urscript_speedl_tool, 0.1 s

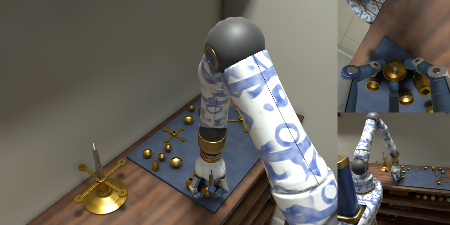R 101 762 617, 1 100 0, -83 0 55, 38, tips 0 -25 147, 24 15 147, -24 14 146. Base. Camera 802, -2 60 80, 100 3 0

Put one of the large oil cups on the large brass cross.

speedl(in_tool([0.000, 0.000, 0.000, 0.00, 0.00, 0.00]), a=5)
rq_move(213)
set_thumb([0.000, 0.050, -0.015])
set_index([-0.053, -0.031, -0.018])
set_middle([0.054, -0.021, -0.018])
set_base([0.000, 0.000, 0.00])
